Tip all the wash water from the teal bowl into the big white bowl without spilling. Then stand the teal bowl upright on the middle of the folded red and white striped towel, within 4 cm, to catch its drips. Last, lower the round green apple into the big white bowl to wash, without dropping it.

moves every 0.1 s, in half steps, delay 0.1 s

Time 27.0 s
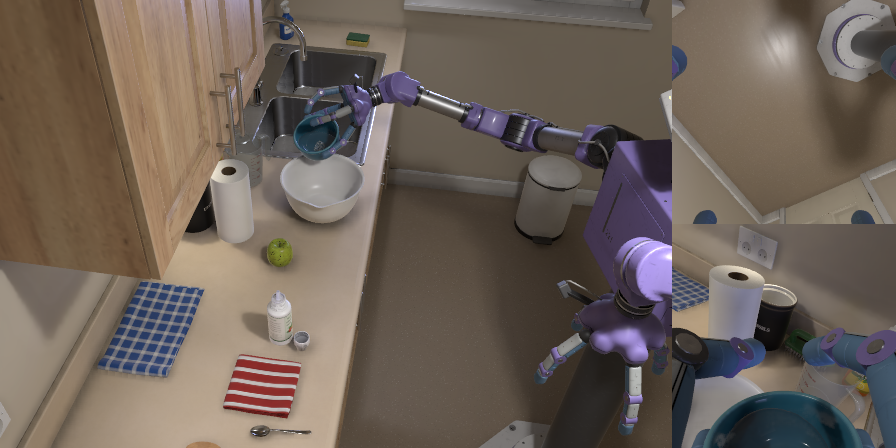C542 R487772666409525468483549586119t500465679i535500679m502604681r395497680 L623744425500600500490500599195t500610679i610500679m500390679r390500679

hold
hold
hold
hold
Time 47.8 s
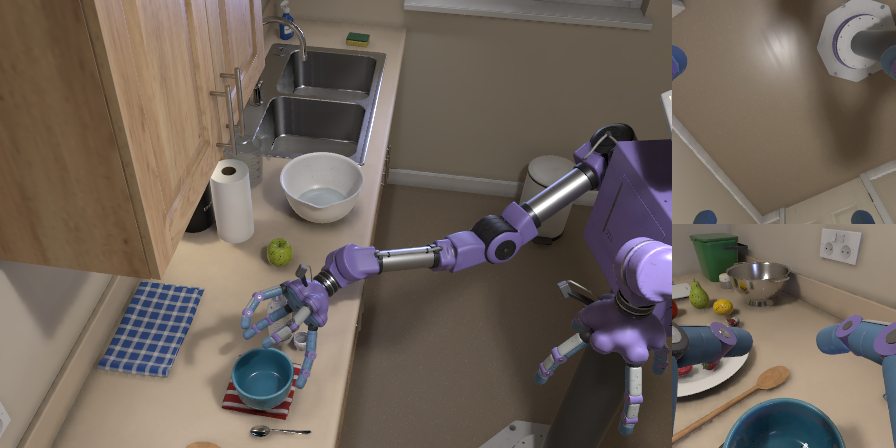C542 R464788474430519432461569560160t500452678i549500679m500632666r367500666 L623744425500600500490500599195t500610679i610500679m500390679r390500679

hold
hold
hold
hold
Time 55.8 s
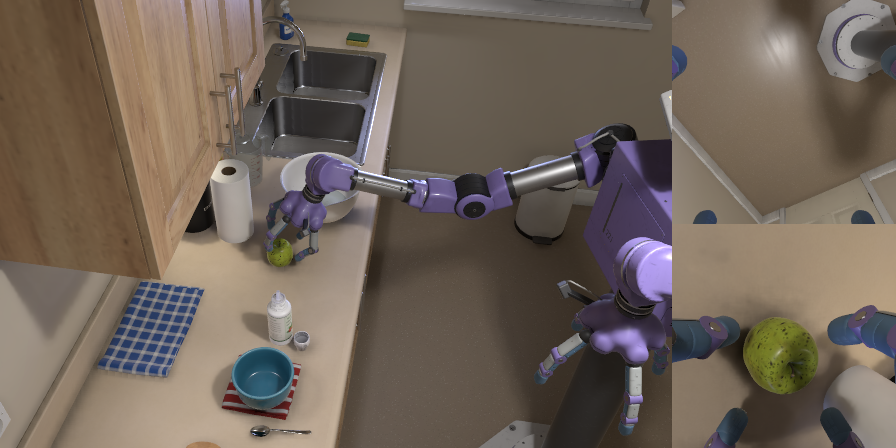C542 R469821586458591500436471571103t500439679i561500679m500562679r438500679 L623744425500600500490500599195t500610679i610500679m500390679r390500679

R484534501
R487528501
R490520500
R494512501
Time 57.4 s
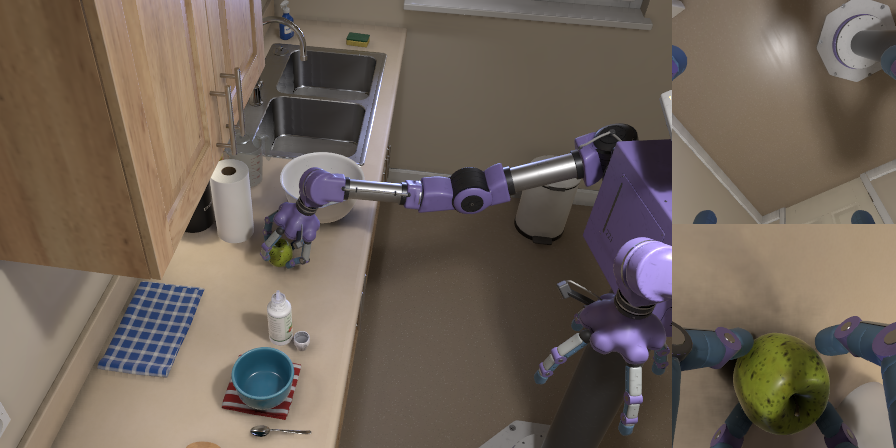C542 R464830586458591500436470571071t500455680i545500679m500546679r452501680 L623744425500600500490500599195t500610679i610500679m500390679r390500679

Rt500505497i494500497m500493497r508499497
Rt500512495i486500493m500485493r518499493
Rt500520493i479501490m501478490r528501490
Ri478500490m500477490r527500489
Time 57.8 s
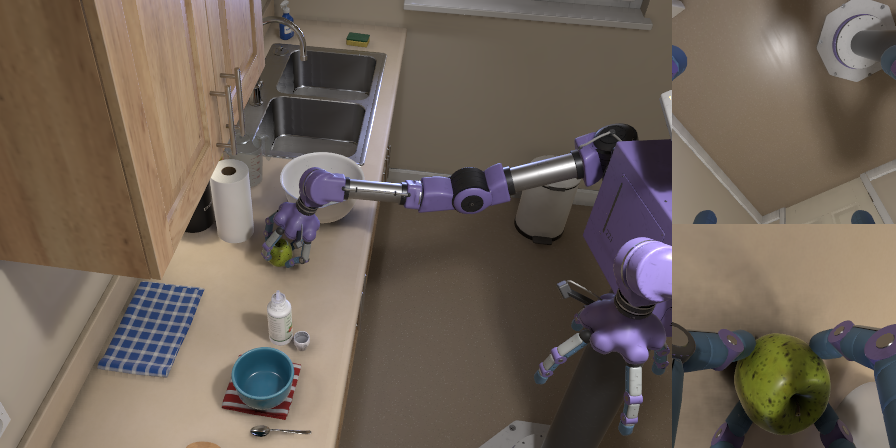C542 R464830586458591500436470571069t500455679i543500679m500544679r452500679 L623744425500600500490500599195t500610679i610500679m500390679r390500679

Ri478500491r527499490
hold
Rm499477491r526498490
hold
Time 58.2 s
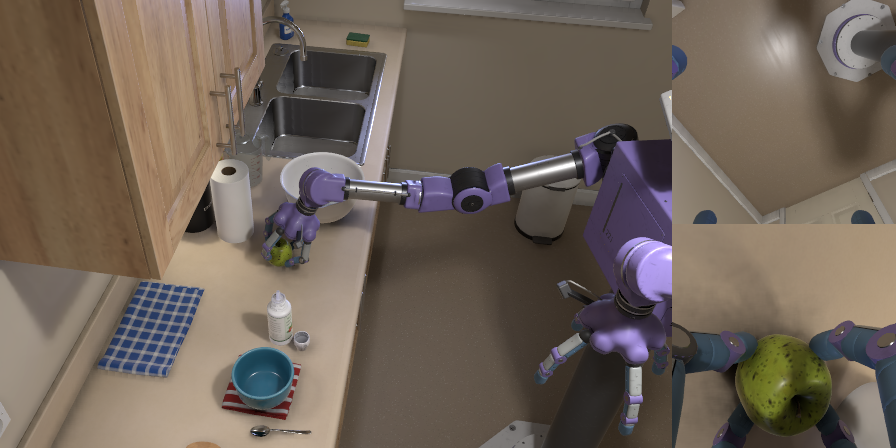C542 R464830586458591500436470571067t500457679i542500678m500544678r453501679 L623744425500600500490500599195t500610679i610500679m500390679r390500679

hold
hold
hold
hold
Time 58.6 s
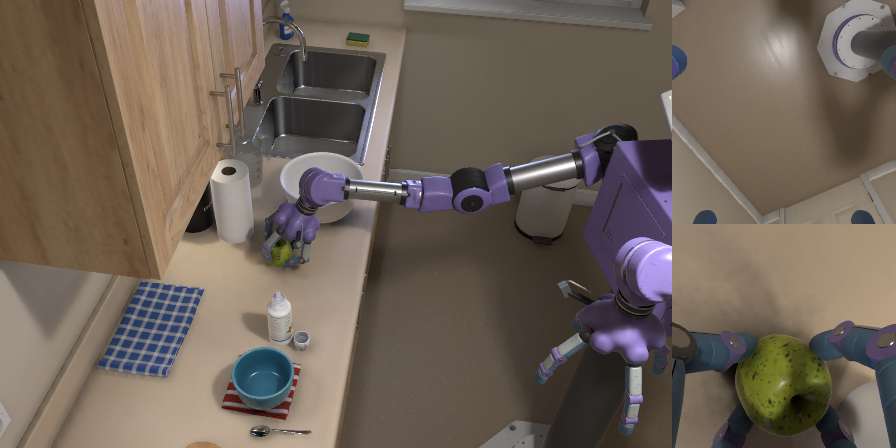C542 R464830586458591500436470571067t500457679i542500678m500544678r453501679 L623744425500600500490500599195t500610679i610500679m500390679r390500679

hold
hold
R501490498
R503480500
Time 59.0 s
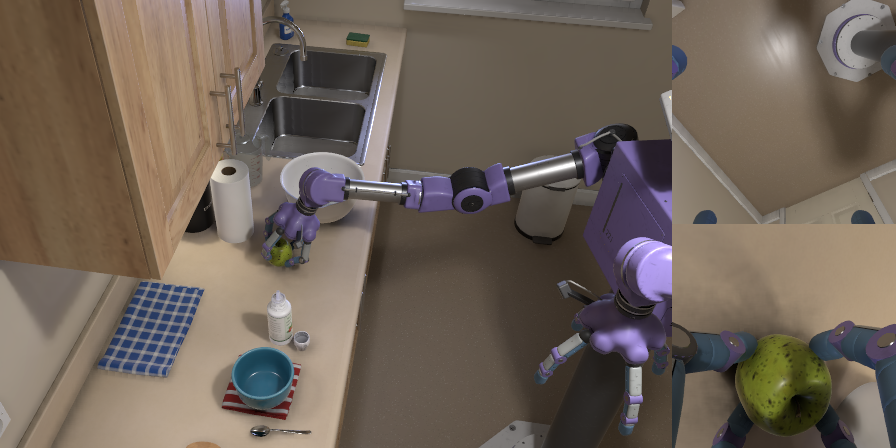C542 R464830586458591500436470571067t500457679i542500678m500544678r453501679 L623744425500600500490500599195t500610679i610500679m500390679r390500679

R506462502
R510444507501500498500
R513426516502498494500
R518414527501498491500
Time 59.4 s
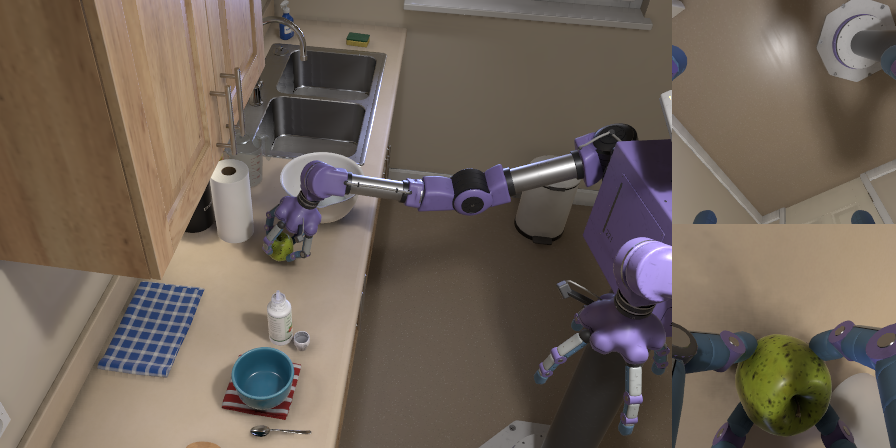C542 R466821587459591500435471570067t500457679i542500678m500544678r453501679 L623744425500600500490500599195t500610679i610500679m500390679r390500679

R521406539501498488500
R524406549500496486500
R525408559503494485500
R526414567503494485500
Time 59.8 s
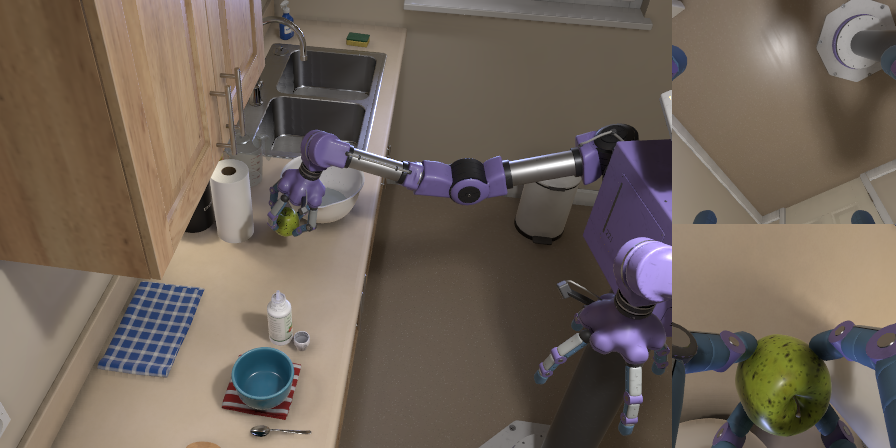C542 R471802596466594500431475568067t500457679i542500678m500544678r453501679 L623744425500600500490500599195t500610679i610500679m500390679r390500679

R528420576502494487500
R531430581502494487500
R538448588502492484500
R543466592500492483500
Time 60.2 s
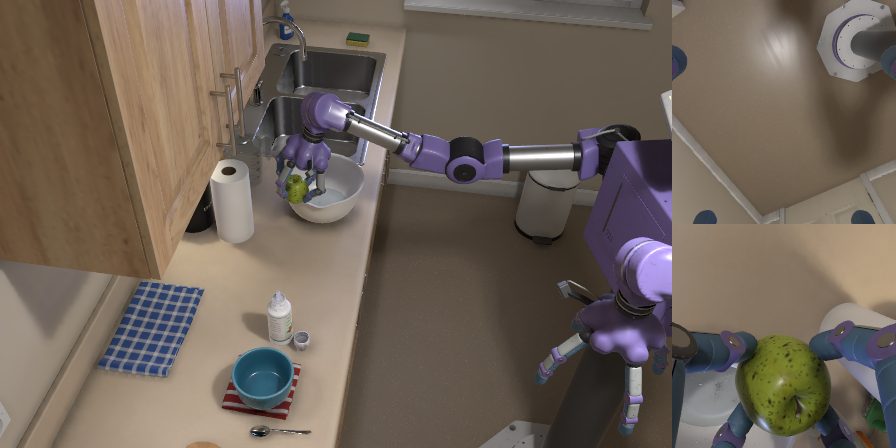C542 R478786612475597500426481564067t500457679i542500678m500544678r453501679 L623744425500600500490500599195t500610679i610500679m500390679r390500679

R548492592500492483500m498477491r526498490
R548516588500490483500
R546542581500490486500
R540560575500490490500
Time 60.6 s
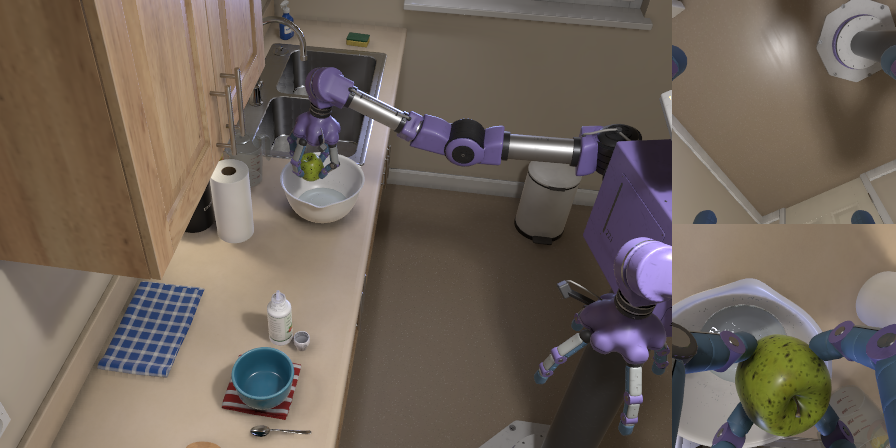C542 R488786632487599499420490559067t500457679i542500678m500544678r453501679 L623744425500600500490500599195t500610679i610500679m500390679r390500679

R532576562499492494500
R523580548500494497500
R514586529
R504586515
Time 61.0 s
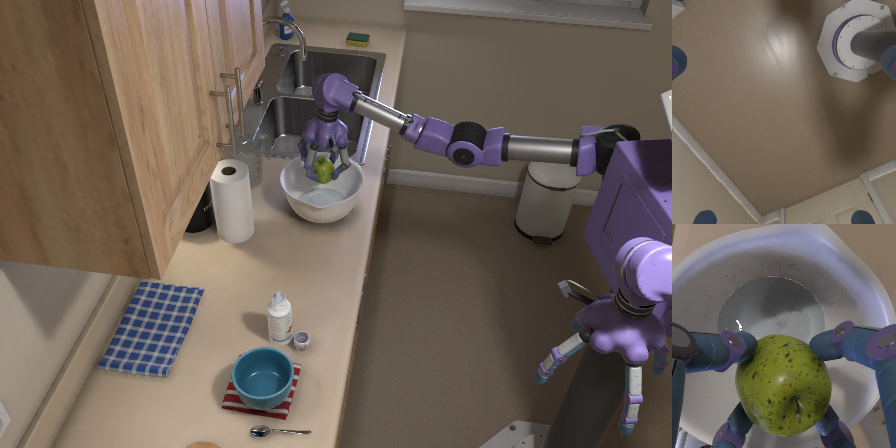C542 R494801643491600498416494555067t500457679i542500678m500544678r453501679 L623744425500600500490500599195t500610679i610500679m500390679r390500679

R499580504
R499570502
R497558500
R498546499
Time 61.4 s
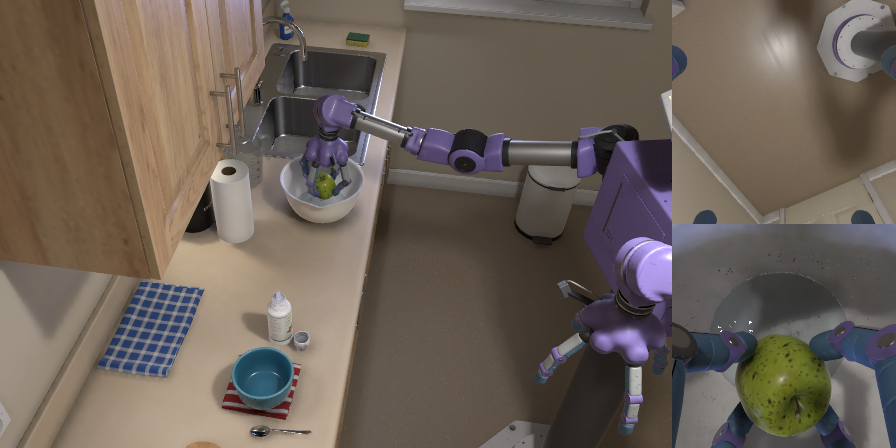C542 R495818645492600498416494554067t500457679i542500678m500544678r453501679 L623744425500600500490500599195t500610679i610500679m500390679r390500679

R498532499
R498524499
R497516500
R498510499
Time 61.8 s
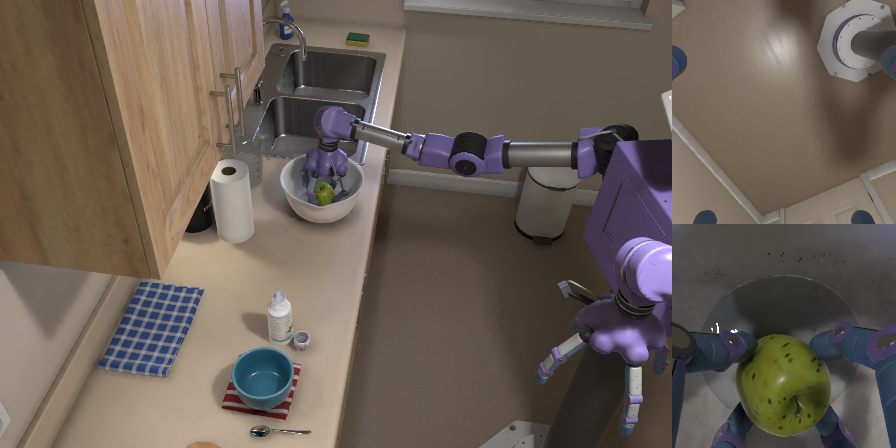C542 R494826645492600498416494554067t500457679i542500678m500544678r453501679 L623744425500600500490500599195t500610679i610500679m500390679r390500679

hold
hold
hold
hold
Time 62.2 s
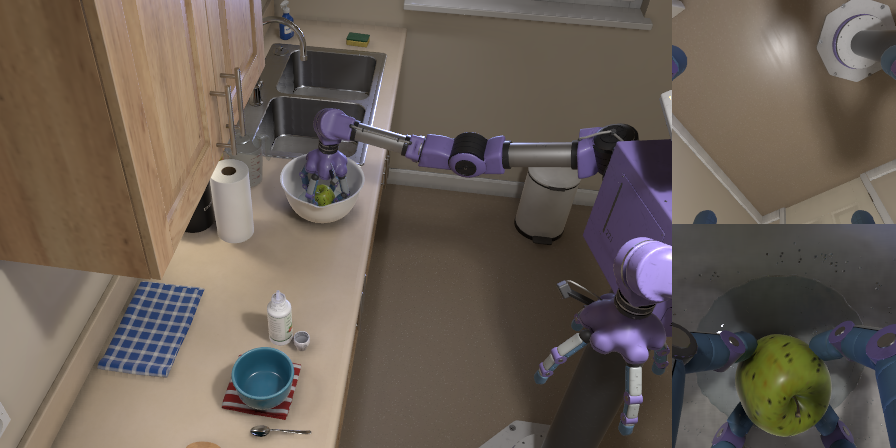C542 R494828645491600498416494554067t500457679i542500678m500544678r453501679 L623744425500600500490500599195t500610679i610500679m500390679r390500679

hold
hold
hold
hold
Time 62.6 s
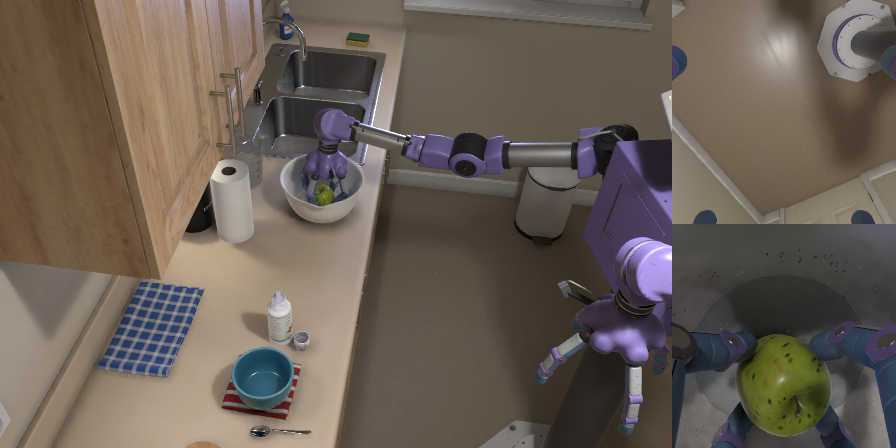C542 R494828645491600498416494554067t500457679i542500678m500544678r453501679 L623744425500600500490500599195t500610679i610500679m500390679r390500679

hold
hold
R500500500t499514495i483500494m498482494r521498493
Rt500505498i493500498m499493498r508499498
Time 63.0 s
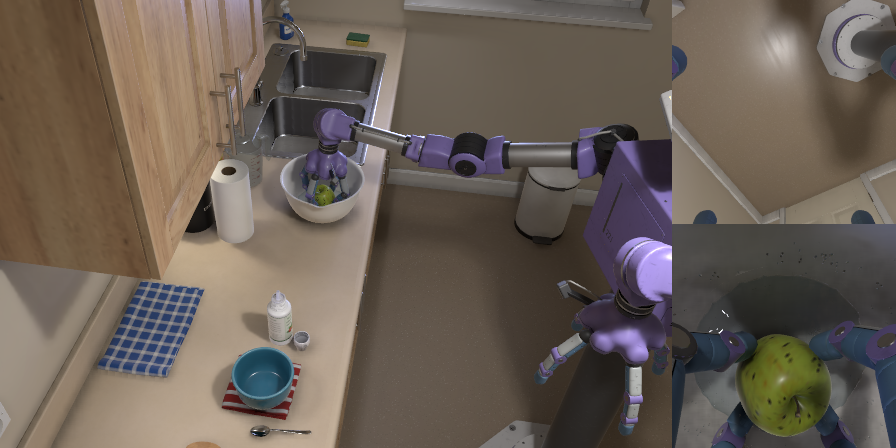C542 R494828645491600498416494554067t500457679i542500678m500544678r453501679 L623744425500600500490500599195t500610679i610500679m500390679r390500679

Rt500499500i501500500m500501500r499500500
Rt500497500i503500500m500503500r497500500
Rt500496500i505500500m500505500r496500500
Rt500486500i515500500m501513500r488500499
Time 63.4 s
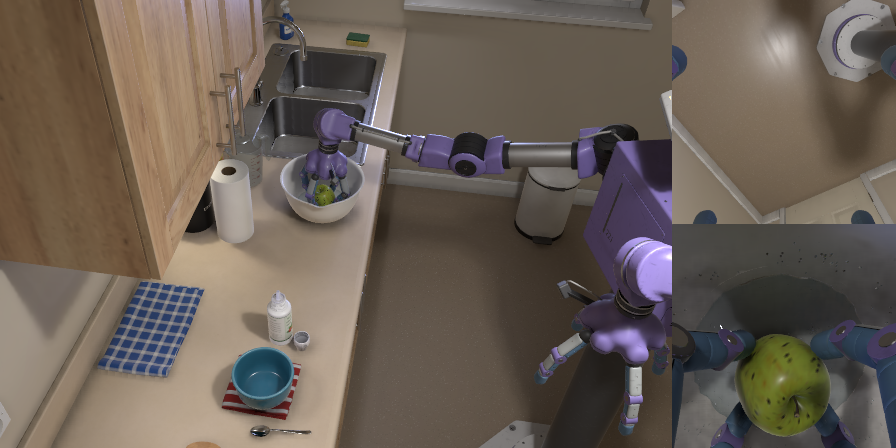C542 R494828645491600498416494554072t500454679i544500679m499546679r450500679 L623744425500600500490500599195t500610679i610500679m500390679r390500679

Rt500488500i513500500r487500499
Rt500493499m501508500r493500499
Rt500499500i503500500r501500500
hold
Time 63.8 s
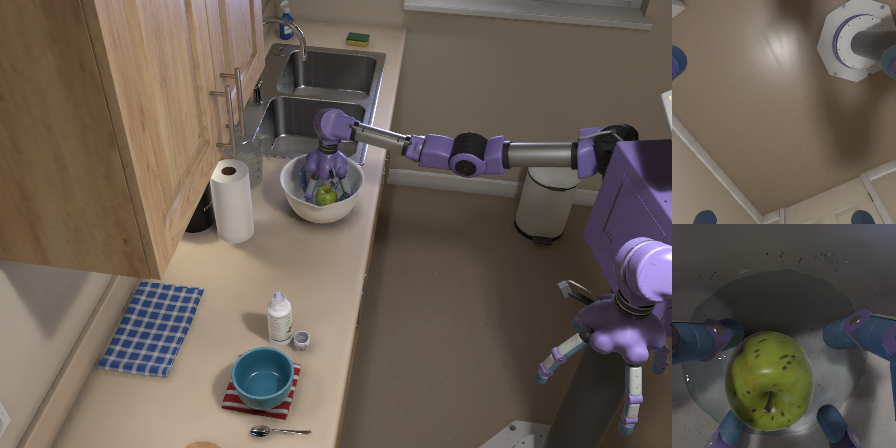C542 R494828645491600498416494554096t500442679i557500679m500557679r439500679 L623744425500600500490500599195t500610679i610500679m500390679r390500679

hold
hold
hold
hold
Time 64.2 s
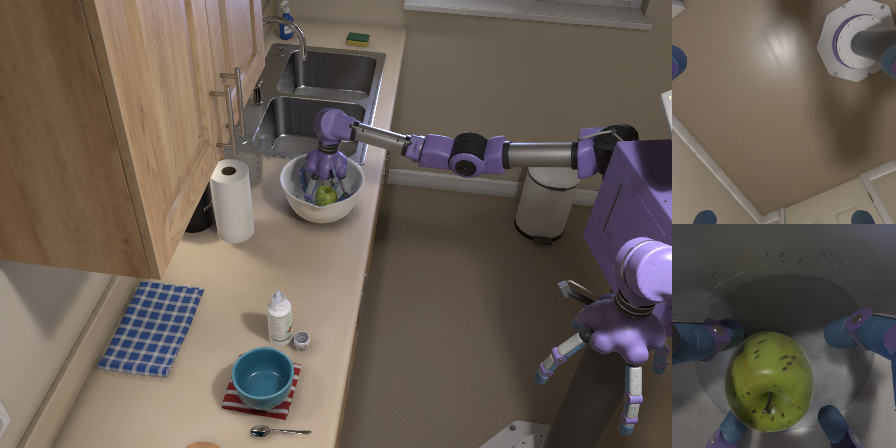C542 R494828645491600498416494554096t500442679i557500679m500558679r442500679 L623744425500600500490500599195t500610679i610500679m500390679r390500679

hold
R500498500
R500490500
R502476501
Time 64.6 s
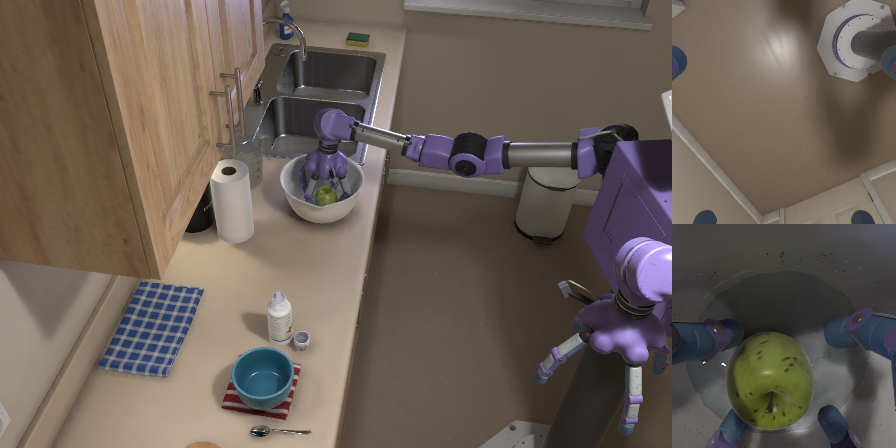C542 R494828645491600498416494554096t500442679i557500679m500558679r442500679 L623744425500600500490500599195t500610679i610500679m500390679r390500679

R502456501
R502438501
R503420500
R504410501
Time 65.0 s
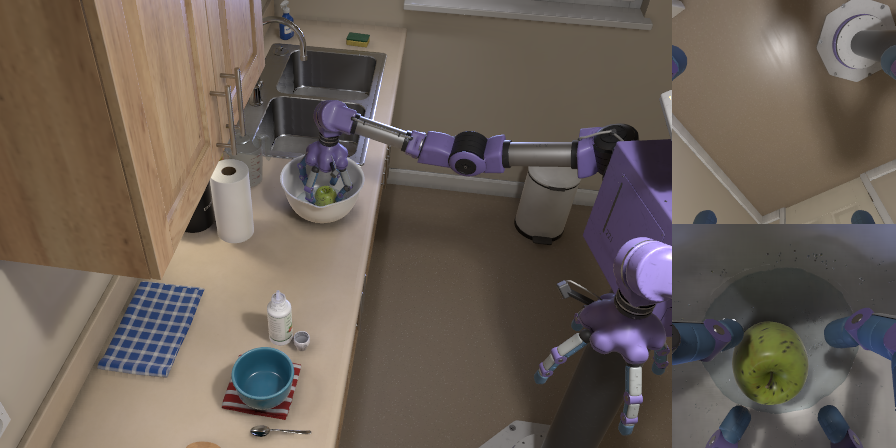C542 R494819645491600498416494554096t500442679i557500679m500558679r442500679 L623744425500600500490500599195t500610679i610500679m500390679r390500679

R506410502
R506418502502500501500
R509434501501500506500
R513448499501500508500
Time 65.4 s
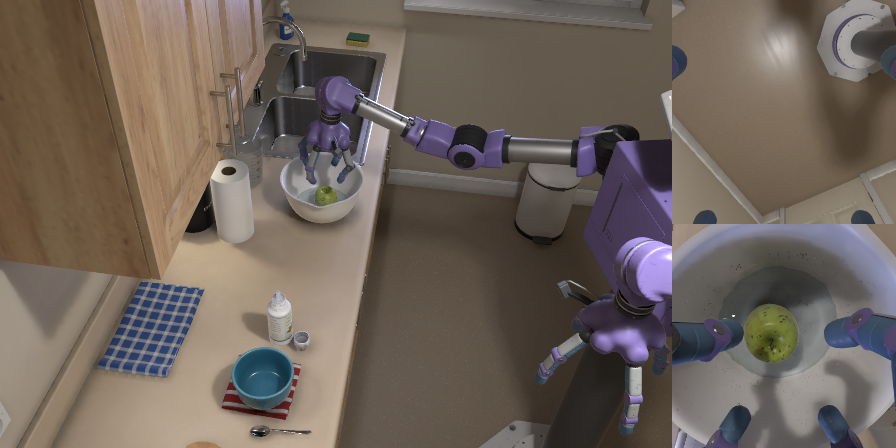C542 R495798645489599499416492554096t500442679i557500679m500558679r442500679 L623744425500600500490500599195t500610679i610500679m500390679r390500679

R520462497504500512500
R526470491504500515500
R534472490506500516500
R542470488505500518500
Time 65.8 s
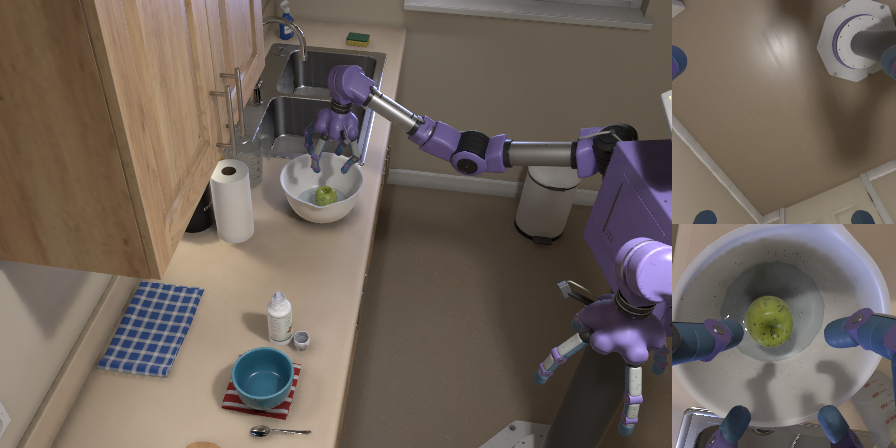C542 R499790645481598501418483554096t500442679i557500679m500558679r442500679 L623744425500600500490500599195t500610679i610500679m500390679r390500679

R550468484505500518500
R554466482505500518500
R554468479504500515500
R551472480504498512500
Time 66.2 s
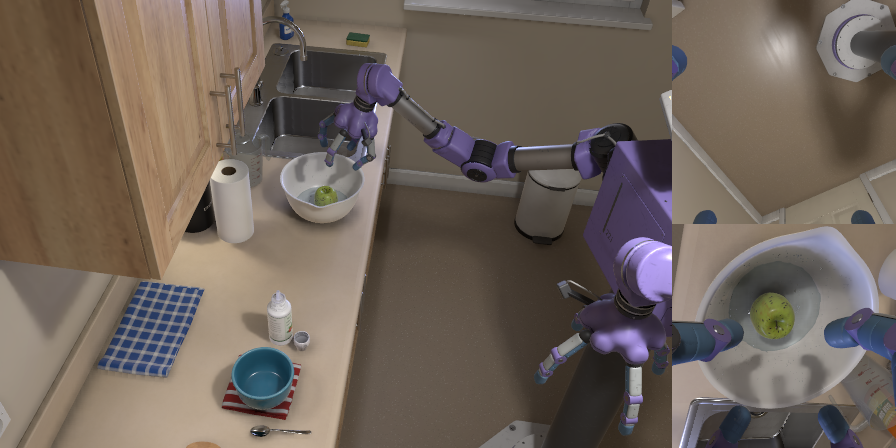C542 R509783641466594506421468553096t500442679i557500679m500558679r442500679 L623744425500600500490500599195t500610679i610500679m500390679r390500679

R539480483501498508500
R525488488500500503500
R512494494500500500500
hold
